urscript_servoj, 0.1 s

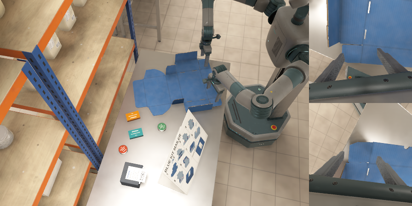R joints 99 36 -113 117 -91 67 78, 524 -137 57, 0 8 -100, -2 100 8, 100. L joints 100 41 -109 117 -89 72 -88, 537 181 87, 2 -6 -100, 30 -95 6, 101. Torso joints 688. Base. Camera 959 1125 1626, -2 -52 -86, -99 11 -5
servoj([1.7267, 0.6222, -1.9713, 2.0409, -1.5853, 1.1631, 1.3688]) # right
rq_move(56) # right
servoj([1.7466, 0.7230, -1.9093, 2.0415, -1.5551, 1.2523, -1.5434]) # left
rq_move(54) # left
set_torso([0.688])
set_base([0.000, 0.000, 0.0000])

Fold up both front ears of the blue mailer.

servoj([1.7265, 0.6208, -1.9720, 2.0394, -1.5863, 1.1639, 1.3670]) # right
servoj([1.7103, 0.8005, -1.9369, 2.0977, -1.6087, 1.2258, -1.8259]) # left
set_base([0.000, 0.000, -0.0004])
